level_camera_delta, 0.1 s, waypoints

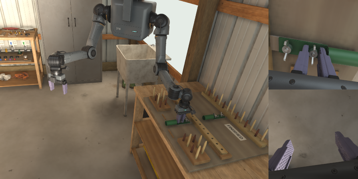R -447 700 1115, 0 100 0, 94 0 -34, 94. L 386 829 1042, 0 100 0, -95 0 -30, 23. Base. Camera 870, 4 50 86, 100 -9 0

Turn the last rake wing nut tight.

R500500500 L500500501500500500477 B500500500
